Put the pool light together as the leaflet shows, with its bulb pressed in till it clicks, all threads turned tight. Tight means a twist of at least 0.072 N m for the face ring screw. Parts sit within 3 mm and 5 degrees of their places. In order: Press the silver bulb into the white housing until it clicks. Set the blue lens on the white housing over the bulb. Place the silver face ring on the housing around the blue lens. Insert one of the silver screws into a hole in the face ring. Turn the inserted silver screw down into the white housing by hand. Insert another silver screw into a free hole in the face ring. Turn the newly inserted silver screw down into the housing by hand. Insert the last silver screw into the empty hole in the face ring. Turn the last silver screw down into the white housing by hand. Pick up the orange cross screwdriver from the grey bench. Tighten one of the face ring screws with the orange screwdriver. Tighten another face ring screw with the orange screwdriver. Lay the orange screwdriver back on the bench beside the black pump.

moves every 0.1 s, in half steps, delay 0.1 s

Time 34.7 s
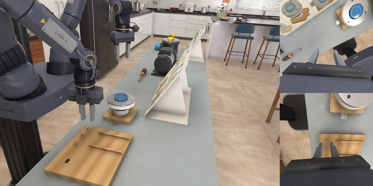C526 R459606411500600501599500484024e421491372 L484568499501600500429500429050e433472546

R498498500500500500500 L474458568500430500500
R498498500 L482468550502450500500
L490482526502474502500
L496494508500492502500
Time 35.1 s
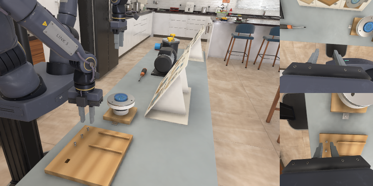C526 R459607411500600500599500485024e422492372 L479559514501600500475500403050e416470550

hold
hold
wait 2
R498500498
hold
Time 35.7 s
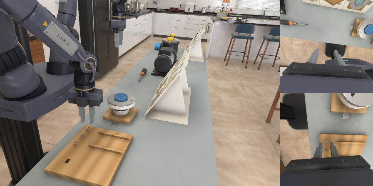C526 R459607411500600500599500485024e422492372 L479558515500600500479500402050e415470550

hold
hold
R498512500
R498528498
